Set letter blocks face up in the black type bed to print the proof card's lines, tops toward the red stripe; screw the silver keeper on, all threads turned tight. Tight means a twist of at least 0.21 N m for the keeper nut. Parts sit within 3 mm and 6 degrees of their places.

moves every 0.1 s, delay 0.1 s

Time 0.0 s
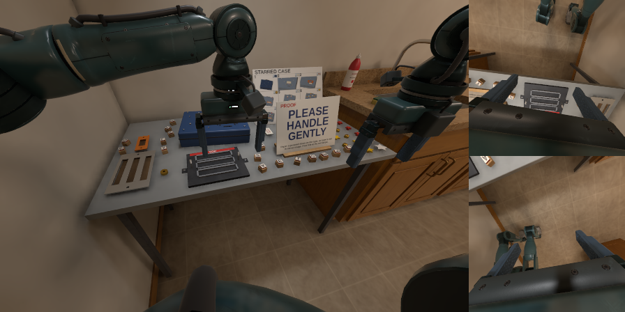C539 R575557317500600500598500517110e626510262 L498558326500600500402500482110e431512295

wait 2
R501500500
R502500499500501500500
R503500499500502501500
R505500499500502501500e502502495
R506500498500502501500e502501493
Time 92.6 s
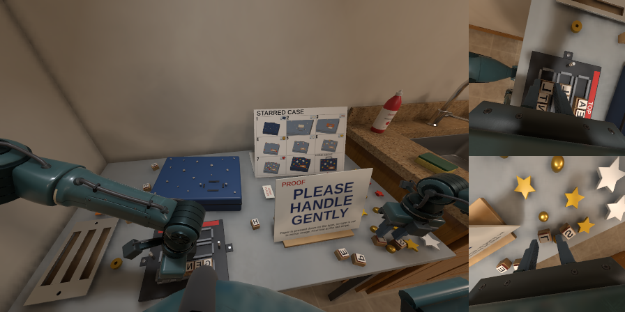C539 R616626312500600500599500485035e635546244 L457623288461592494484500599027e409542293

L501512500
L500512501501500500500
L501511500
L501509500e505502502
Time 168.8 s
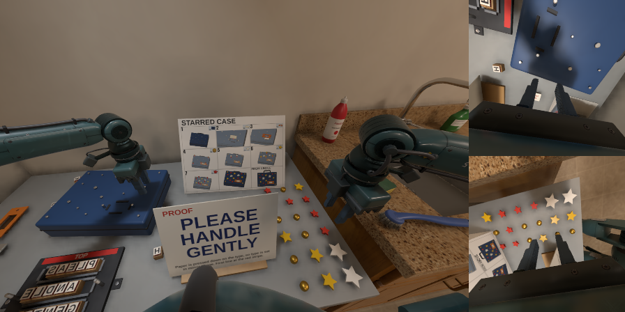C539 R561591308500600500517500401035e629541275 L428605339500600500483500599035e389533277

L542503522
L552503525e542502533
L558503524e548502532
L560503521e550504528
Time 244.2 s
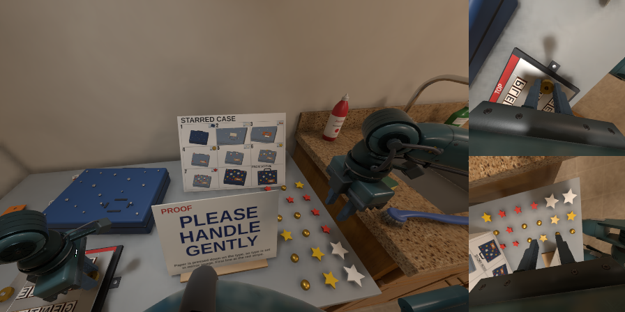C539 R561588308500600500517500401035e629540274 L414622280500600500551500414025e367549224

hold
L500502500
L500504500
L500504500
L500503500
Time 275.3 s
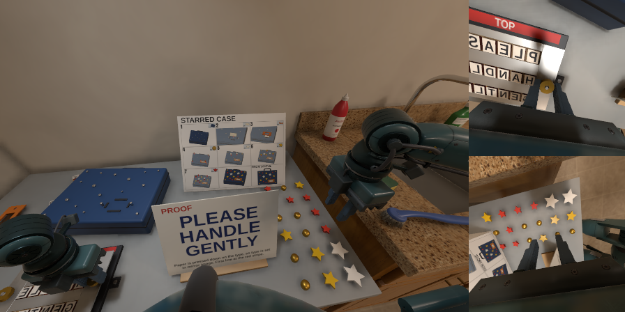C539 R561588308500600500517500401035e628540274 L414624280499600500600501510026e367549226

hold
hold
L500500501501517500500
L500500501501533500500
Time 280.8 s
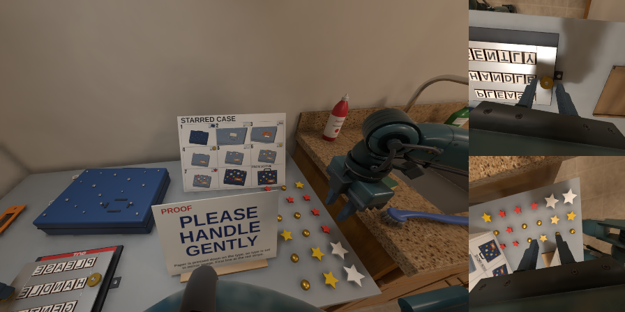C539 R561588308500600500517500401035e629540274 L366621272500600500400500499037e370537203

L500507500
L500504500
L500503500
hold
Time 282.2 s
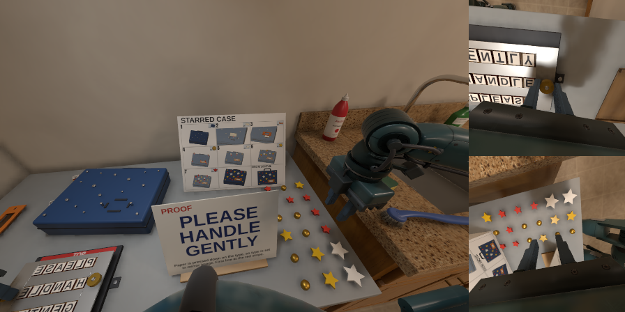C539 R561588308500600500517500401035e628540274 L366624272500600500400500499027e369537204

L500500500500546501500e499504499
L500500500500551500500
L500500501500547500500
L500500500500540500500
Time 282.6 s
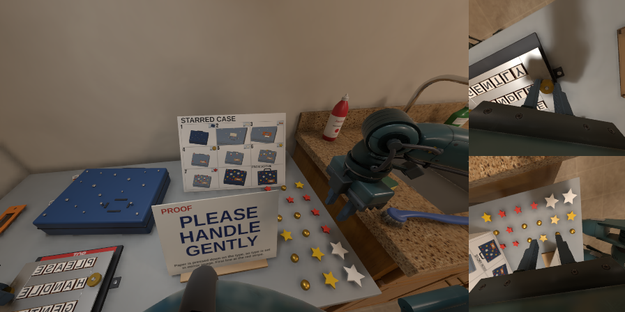C539 R561588308500600500517500401035e629540274 L366624272500600500421500561025e369538204

L500500500500529500500
hold
L500500500501505500500
hold
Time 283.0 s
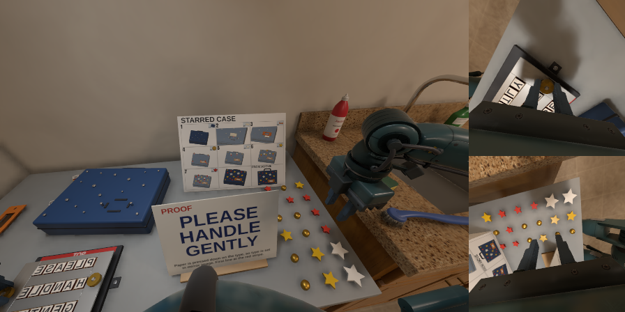C539 R561588308500600500517500401035e629540274 L366624272500600499443500582025e369538204

hold
L500500500500502500513
hold
hold
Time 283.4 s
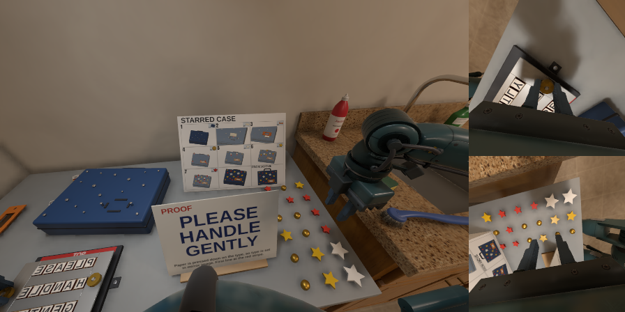C539 R561588308500600500517500401035e628540274 L366624272500600500445500583028e369538204

hold
hold
hold
L502487497
L503473491
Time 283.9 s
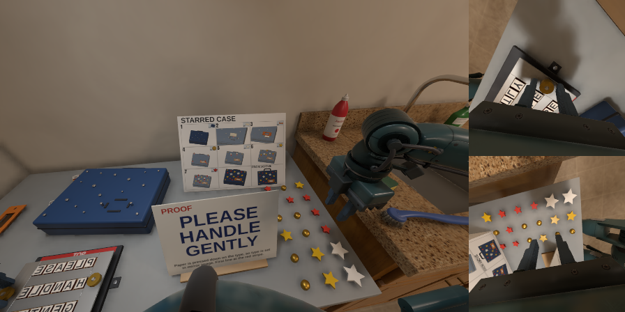C539 R561588308500600500517500401035e628540274 L366624272500600500446500584038e369538204

L505467475
L506465461
L504456459
L501448464500500500500e526488457
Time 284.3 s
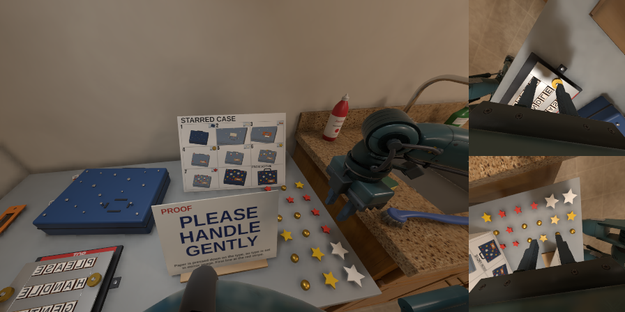C539 R561589308500600500517500401035e629540274 L368611262500600500445500584038e375532191

L499443467e526493463
L498442469499500500500e524495469
L497440473
L497438481
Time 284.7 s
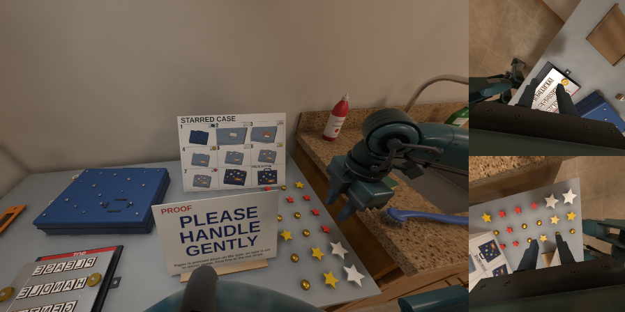C539 R561588308500600500517500401035e628540274 L369587247499600500445499584038e386528174

L496438496e502483503
L494440513e494468518
L494449533e481472536
L494460548
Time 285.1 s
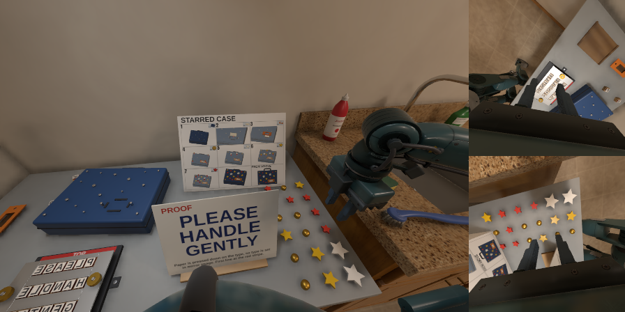C539 R561588308500600500517500401035e628540275 L367560245499600500445500584038e389520174

L494474549
L495485545
L496489541
L496492537e486504540
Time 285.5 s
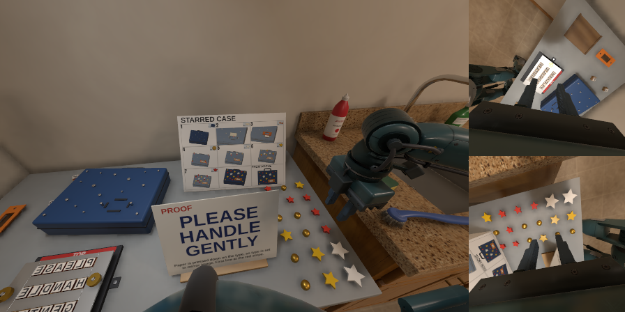C539 R561588308500600500517500401035e629540274 L364547264500600499445500584038e376518195

L496495534e497486528
L497495532e506468522
L498494532e512461522
L497493540501500499500e517457531
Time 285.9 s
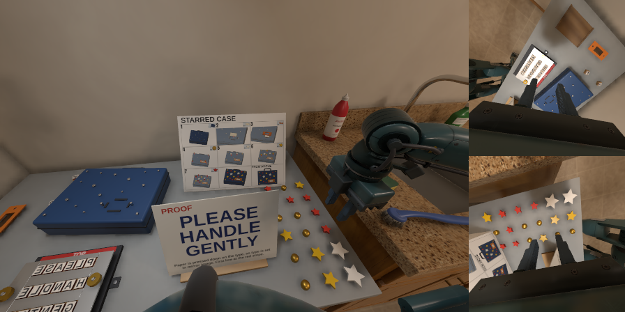C539 R561588308500600500517500401035e629540274 L363544279500600499445501584038e374513209

L495490552e518461547
L494488560e518471559
L494489563e520482566
L494490560
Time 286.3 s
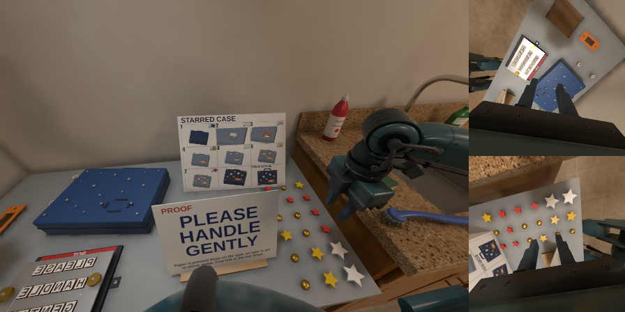C539 R561588308500600500517500401035e628540274 L360538302500600499446501584038e383495236

L495492552
L496494540
L496495528
L497497516
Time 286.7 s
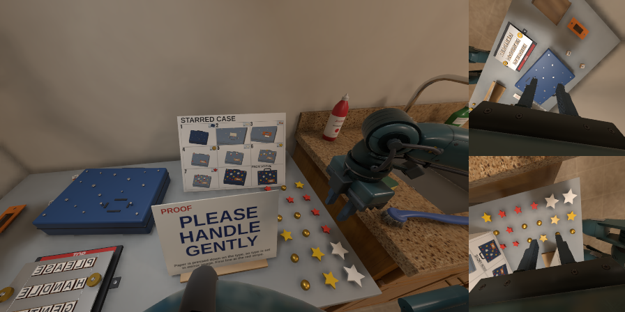C539 R561588308500600500517500401035e628540274 L358535322500600499446501584038e391497258

L498499507
hold
hold
hold
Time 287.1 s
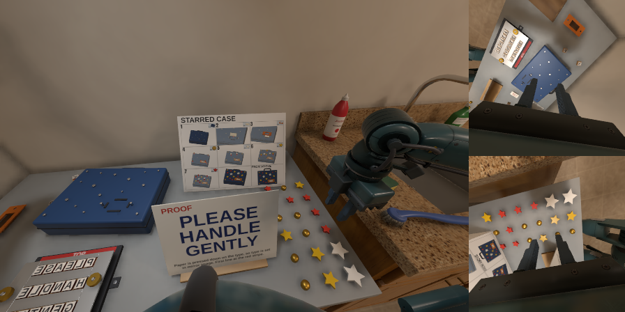C539 R561588308500600500517500401035e629540274 L358534326500600500446500584038e392498261

hold
hold
hold
hold
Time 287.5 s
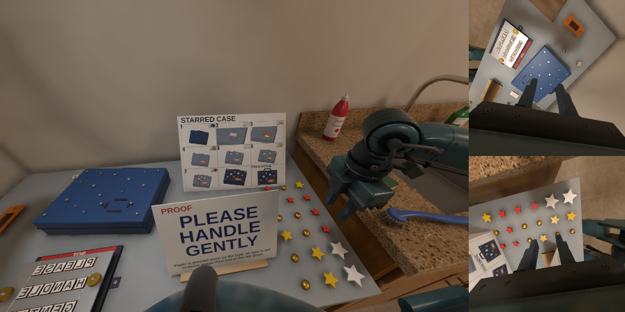C539 R561588308500600500517500401035e628540274 L358534325500600500445500584038e392498261

hold
hold
hold
hold
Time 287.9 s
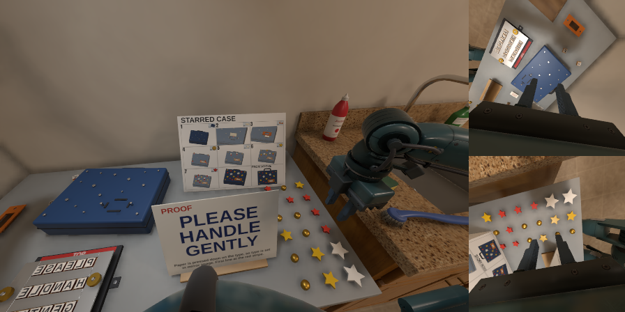C539 R561588308500600500517500401035e628540274 L358534325500600500445500584038e392498261

done
